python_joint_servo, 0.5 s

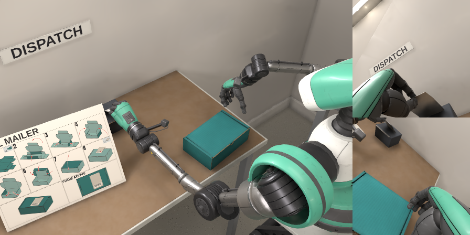R joints 66 47 -64 114 54 -84 55, 475 -113 163, -17 5 -99, 98 10 -16, 69, tips 15 -11 123, 21 71 126, 4 74 126, -12 72 121, -28 74 109. L joints 36 5 -4 57 6 9 7, 759 217 146, 88 -8 -47, -47 -8 -88, 0, tips 15 -41 123, 17 -51 125, 6 -44 65, -10 -41 57, -21 -41 52. Torso joints 327. Base. Camera -209 762 1137, 54 -48 -69, -65 -76 1
right.servo_j([1.145, 0.818, -1.110, 1.989, 0.950, -1.460, 0.968])
right.gripper.move(0.069)
right.move_thumb(0.015, -0.011, 0.123)
right.move_index(0.021, 0.071, 0.126)
right.move_middle(0.004, 0.074, 0.126)
right.move_ring(-0.012, 0.072, 0.121)
right.move_little(-0.028, 0.074, 0.109)
left.servo_j([0.635, 0.084, -0.078, 0.998, 0.102, 0.149, 0.120])
left.gripper.move(0.000)
left.move_thumb(0.015, -0.041, 0.123)
left.move_index(0.017, -0.051, 0.125)
left.move_middle(0.006, -0.044, 0.065)
left.move_ring(-0.010, -0.041, 0.057)
left.move_little(-0.021, -0.041, 0.052)
torso.move(0.327)
base.move(0.000, 0.000, 0.000)

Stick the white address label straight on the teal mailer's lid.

right.gripper.move(0.068)
right.move_middle(0.005, 0.074, 0.126)
right.move_ring(-0.012, 0.071, 0.121)
left.servo_j([0.607, 0.071, -0.041, 1.131, 0.143, 0.037, 0.159])
left.move_thumb(0.016, -0.051, 0.120)
left.move_index(0.019, -0.040, 0.120)
left.move_middle(0.006, -0.045, 0.063)
left.move_ring(-0.011, -0.043, 0.056)
